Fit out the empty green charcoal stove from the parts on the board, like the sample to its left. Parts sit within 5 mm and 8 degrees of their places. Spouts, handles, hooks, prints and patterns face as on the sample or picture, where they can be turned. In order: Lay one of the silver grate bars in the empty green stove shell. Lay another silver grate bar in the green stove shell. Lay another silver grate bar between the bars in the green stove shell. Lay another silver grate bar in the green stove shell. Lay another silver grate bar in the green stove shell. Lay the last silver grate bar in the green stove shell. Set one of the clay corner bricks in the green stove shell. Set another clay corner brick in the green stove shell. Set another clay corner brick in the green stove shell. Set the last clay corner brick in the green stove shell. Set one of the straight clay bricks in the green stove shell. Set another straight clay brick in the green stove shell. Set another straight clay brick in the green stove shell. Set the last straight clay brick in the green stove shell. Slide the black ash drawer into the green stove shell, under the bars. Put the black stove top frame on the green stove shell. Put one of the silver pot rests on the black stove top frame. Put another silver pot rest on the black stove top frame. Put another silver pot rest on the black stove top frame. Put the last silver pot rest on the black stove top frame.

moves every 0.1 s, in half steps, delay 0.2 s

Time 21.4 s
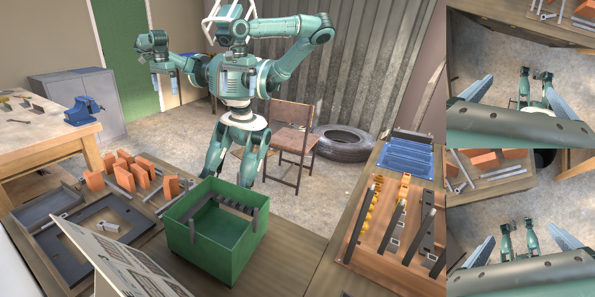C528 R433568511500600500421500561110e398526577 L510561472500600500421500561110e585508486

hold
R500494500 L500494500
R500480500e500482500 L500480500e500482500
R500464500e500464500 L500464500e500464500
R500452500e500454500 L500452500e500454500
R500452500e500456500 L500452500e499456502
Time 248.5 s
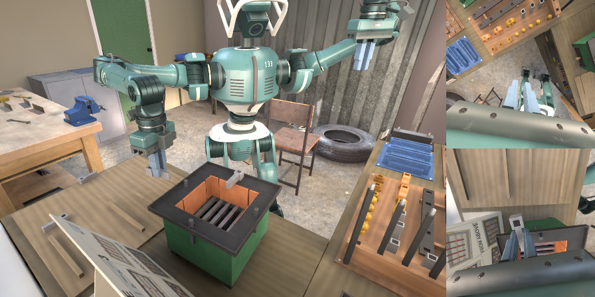C528 R457587378499600499548501588011e411533437 L599533431499600500402499481013e640510484

R569510496498508499500e541488471
R543516499498506499500
R520518501
R507512499
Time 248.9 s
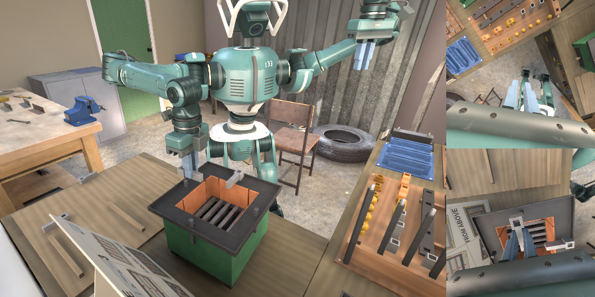C528 R476588376499600499554501584011e422530428 L599533431499600500402499481013e640510484

hold
hold
hold
hold
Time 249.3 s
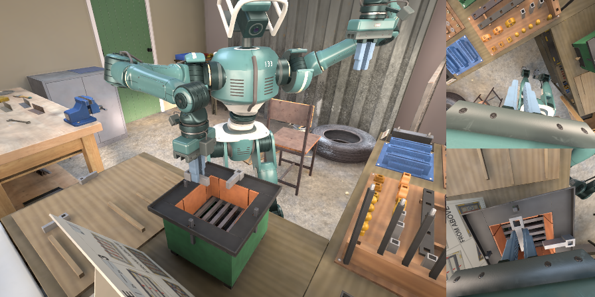C528 R479591376500600499556501583011e423530427 L599533431499600500402499481013e640510484

R500500500
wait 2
R490502506
R482506514
R482510514
R487512509
R493512505502498501500
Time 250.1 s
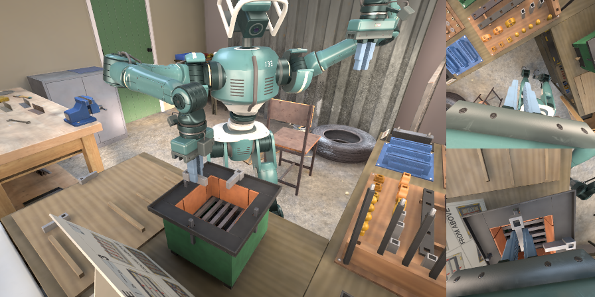C528 R477592378499600499556501583011e421531428 L599534431499600500402499481013e640510484

R497514501
R500516500
R500520500
R500518500
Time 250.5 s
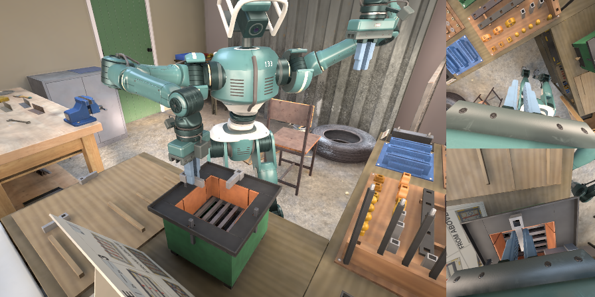C528 R475594379499600500555501584011e420532429 L599533431499600500402499481013e640510484

R500512500500500500510
R500506500498500499507
hold
hold
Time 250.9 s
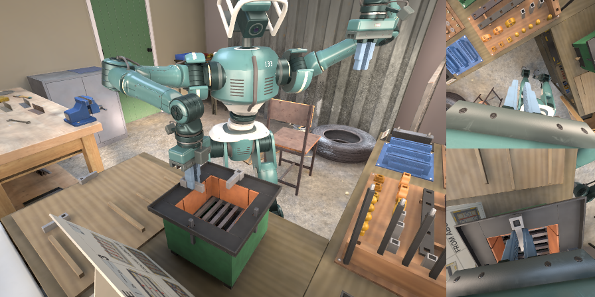C528 R475598379499600500555501584011e420534429 L599533431499600500402499481013e640510484

R500500500
hold
hold
hold
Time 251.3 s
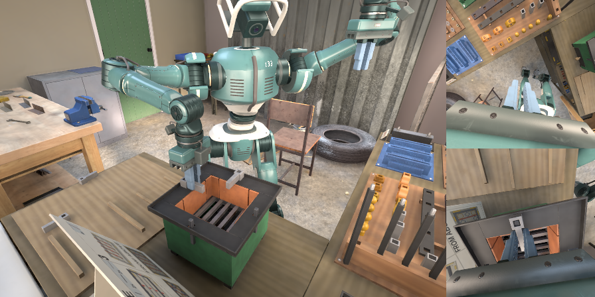C528 R475598379499600499555501584013e419534429 L599533431499600500402499481013e640510484

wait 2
R500484500
R496468503500502500500
R481458511500508500500
R462460524502516501507
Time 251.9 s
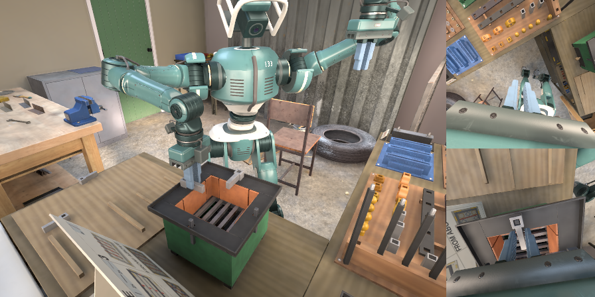C528 R475596379500600499555501584018e419533429 L599534431499600500402499481013e640510484

R434474539500524500500
R413494551500532500500
R400508558500538500500e427524580
R400516558502538501500e434528584
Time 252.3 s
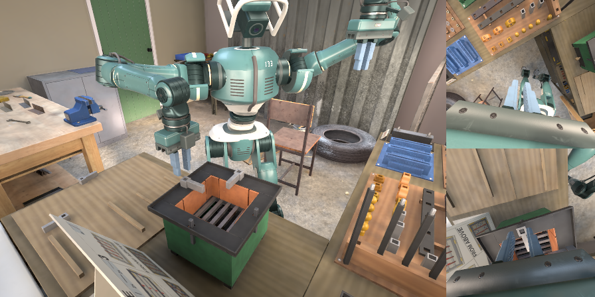C528 R467590384499600499563501577025e412532436 L599534431499600500402499481013e640510484

R402524559502538501500
R406530556500536500500
R404532555500536500500
R404532555502536501500
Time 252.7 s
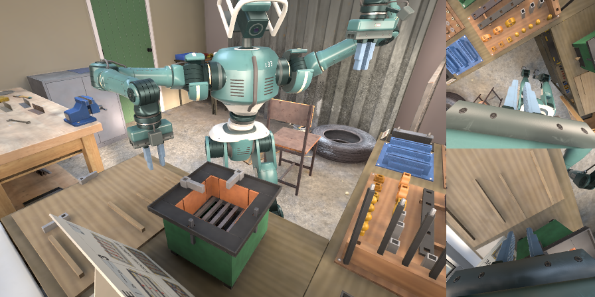C528 R446593396499600499582501557025e398539454 L599534431499600500402499481013e640510484

R403532557502536501500
R403534557500536500500
R406534556500536500500
R406534556501536503500e501546585
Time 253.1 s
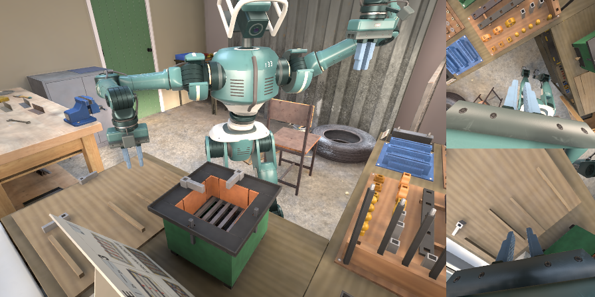C528 R423601409500600500595500530025e390552474 L599533431499600500402499481013e640510484

R406534556501536503500e507546581
R406534556502536501500e511540577
R404532555500536500500e515532570
R404532555500536500500e516524563
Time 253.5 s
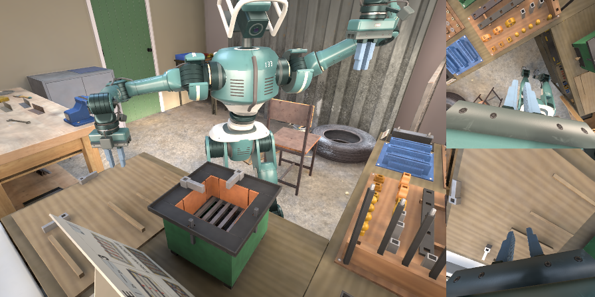C528 R403608422500600500600500503025e390562493 L599534431499600500402499481013e640510484

R406534556499536502500e516520554
R406534556501536503500e516518545
R406532556502534501500e514512536
R407532554500534500500e511508528
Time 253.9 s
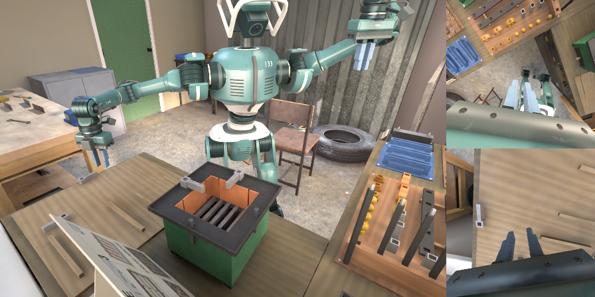C528 R383616434500600500597500477025e393568507 L599534431499600500402499481013e640510484

R413534551499534502500e508508520
R423534544501530503500e505506512
R447534532499520502500e503506504
R468534520500512500500e504508502
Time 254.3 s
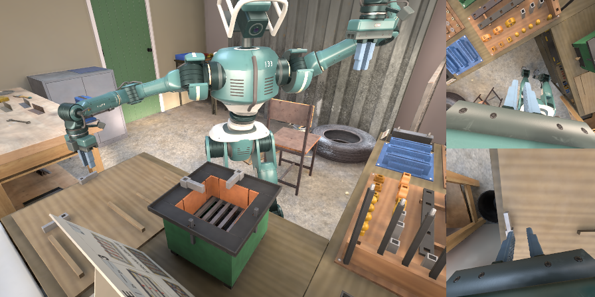C528 R366622444500600500590500456025e395570513 L599534431499600500402499481013e640510484

R485524508
R495514502
hold
R500502500
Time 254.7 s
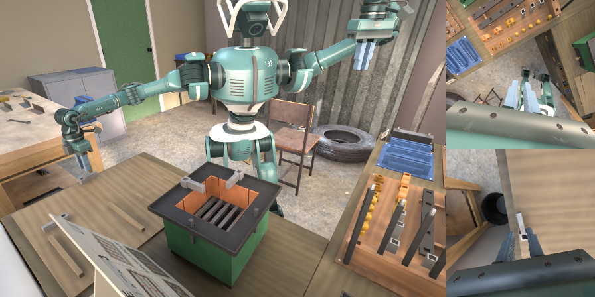C528 R357629449500600500585500447025e396572514 L599533431499600500402499481013e640510484

hold
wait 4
R503498499
hold
hold
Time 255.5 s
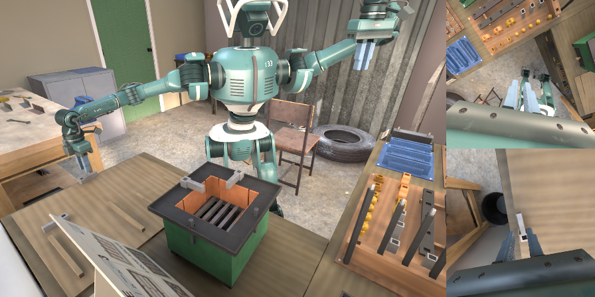C528 R357629449500600500585500447025e396572514 L599533431499600500402499481013e640510484

hold
R504514502
R508530502
R506540501
R503538499e504514497
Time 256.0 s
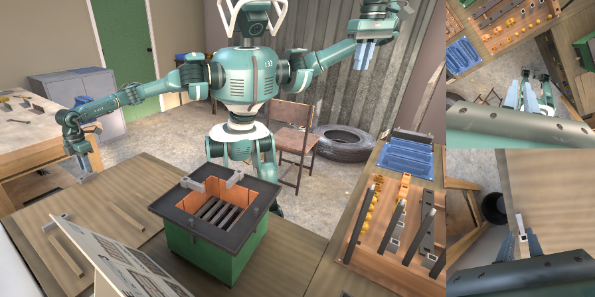C528 R358630449500600500585500447025e396572514 L599533431499600500402499481013e640510484

R500528500
R500518500
hold
hold
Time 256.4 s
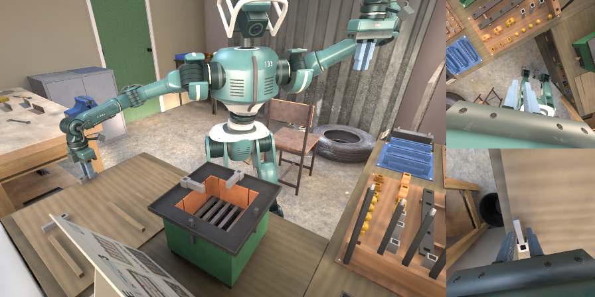C528 R359637449500600500585500447025e397574514 L599534431499600500402499481013e640510484

hold
R500500500500502500475
hold
hold
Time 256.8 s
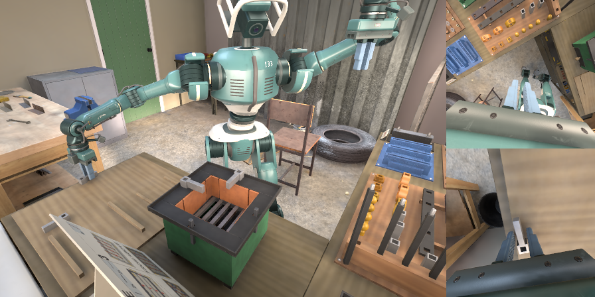C528 R359638449500600500585500447025e397574514 L599533431499600500402499481013e640510484

hold
hold
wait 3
R500484500
R501464498
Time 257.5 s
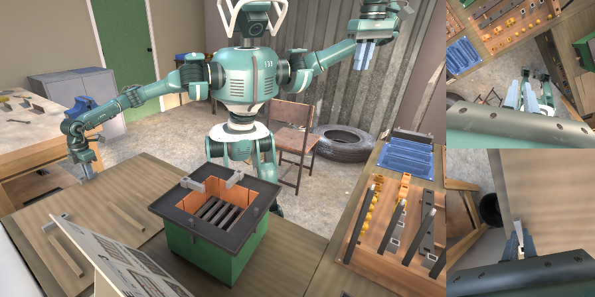C528 R359638449500600500584500446011e397574514 L599533431499600500402499481013e640510484

R504436495e497486505
R514416489e496484503
R538420472e494486495
R563438453e491490482
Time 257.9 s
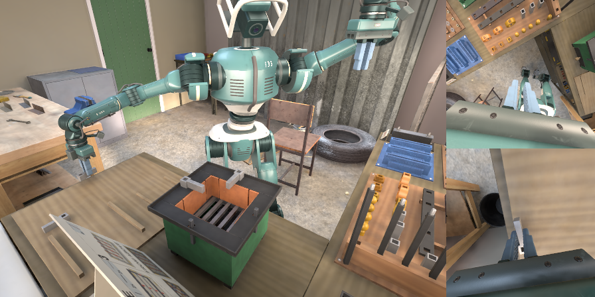C528 R359631449500600500584500446011e396572514 L599533431499600500402499481013e640510484

R578454440e489494472
R585462435e486490464
R588466434e484488455
R589464432e483484447
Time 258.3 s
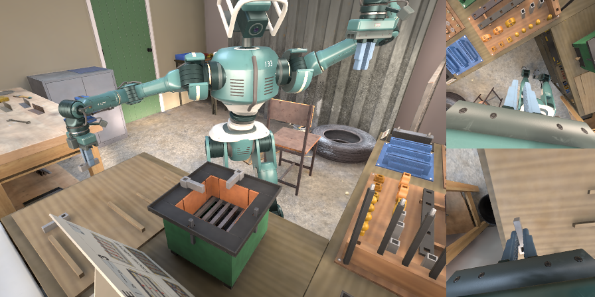C528 R368618442500600500584500446011e395570511 L599533431499600500402499481013e640510484

R588464434e484480441
R588464434e485474435
R588466434e486464429
R589466432e490460421
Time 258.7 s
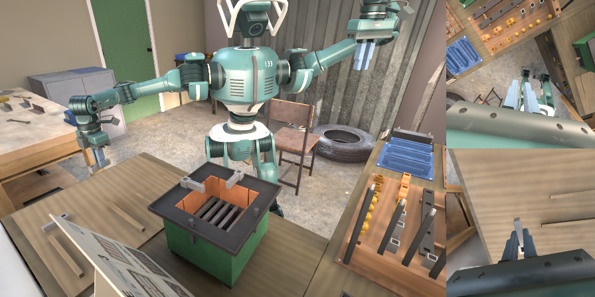C528 R389610426499600501584501446011e391567500 L599533431499600500402499481013e640510484

R589464432
R588462434
R588464434498502499500
R587466436
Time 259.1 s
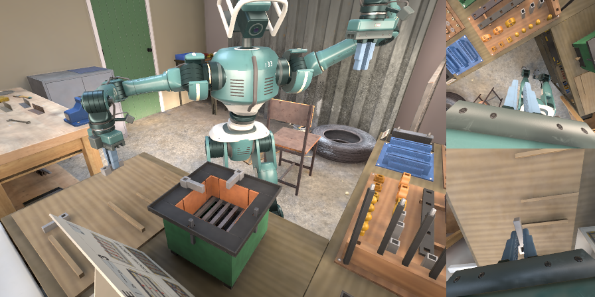C528 R408602412499600500584501446011e389558484 L599534431499600500402499481013e640510484

R588466434
R589464432
R588466434e544442410
R588468434e553440415
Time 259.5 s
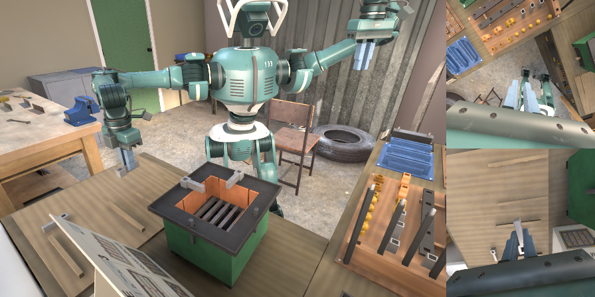C528 R427595398499600500584501445011e393546464 L599533431499600500402499481013e640510484

R589474432
R592480431
R592490431
R592496431
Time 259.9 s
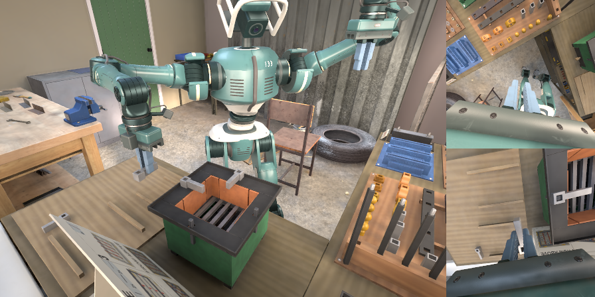C528 R446588383499600500584500445011e404533446 L599534431499600500402499481013e640510484

R592500431
R592498431
R584498437
R575502443
